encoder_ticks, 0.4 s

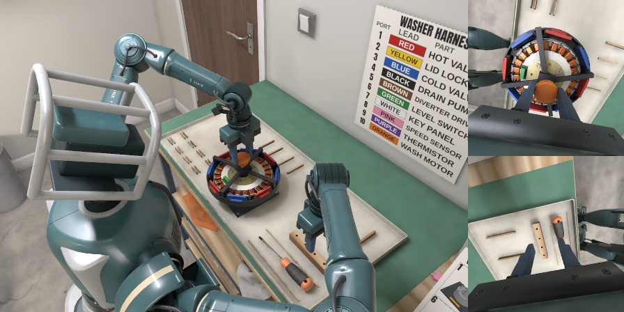R joints 128 53 -116 112 -67 86 -37, 407 -233 156, 0 1 -100, -100 -1 0, 46. L joints 136 25 -129 103 -51 70 148, 428 118 156, -1 0 -100, 100 4 -1, 42. Torso joints 334. Base. Camera 19 -561 878, 36 65 -67, 83 -55 -7
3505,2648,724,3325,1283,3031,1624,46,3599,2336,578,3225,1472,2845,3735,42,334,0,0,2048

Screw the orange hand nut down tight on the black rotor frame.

3505,2648,724,3324,1283,3031,1624,46,3593,2335,574,3228,1466,2836,3737,32,334,0,0,2048
